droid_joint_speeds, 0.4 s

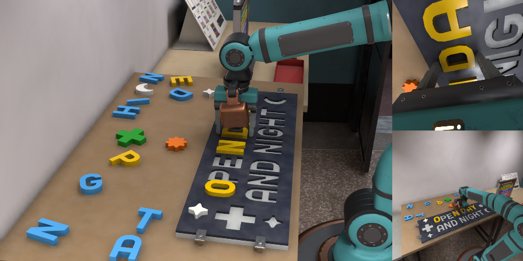R joints 6 -19 125 0 74 -91, 448 -41 33, 0 0 -100, -100 9 0, 78. Base. Camera 418 1253 718, 9 -88 -47, -99 -10 0

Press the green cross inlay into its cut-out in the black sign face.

[-0.01, -0.01, -0.03, 0.00, 0.04, 0.01, 0.24, 0.000, 0.000, 0.000]
